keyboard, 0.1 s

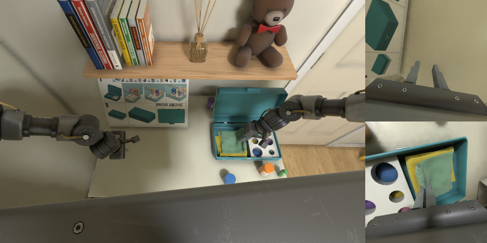R 291 767 339, -35 94 0, -94 -35 1, 3. L -259 733 295, 0 93 37, 3 37 -93, 32. Base. Head -6 60. Camera 1618, 0 87 50, 100 0 0

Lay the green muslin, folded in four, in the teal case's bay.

R> z40
